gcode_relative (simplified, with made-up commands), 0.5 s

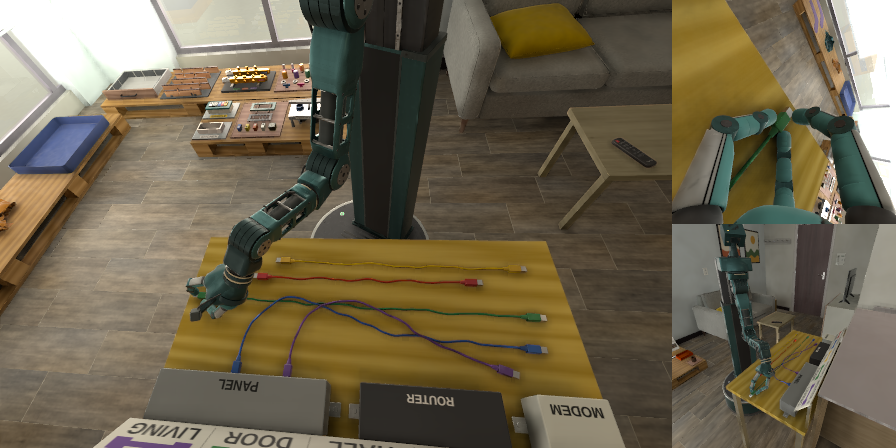R 566 -104 22, 37 -70 -62, -62 -68 40, 23, tips 0 -19 152, 17 10 152, -18 10 152. Base. Camera 574 367 684, -42 -39 -82, -57 82 -10

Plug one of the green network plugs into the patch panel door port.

G91 G1 X0.2 Y-0.3 Z-2.0 A0.0 B0.0 C0.0 S13.3
M100 (thumb) 0.0 1.9 0.4
M100 (index) -5.8 -4.4 0.2
M100 (middle) 1.2 -1.0 -0.4
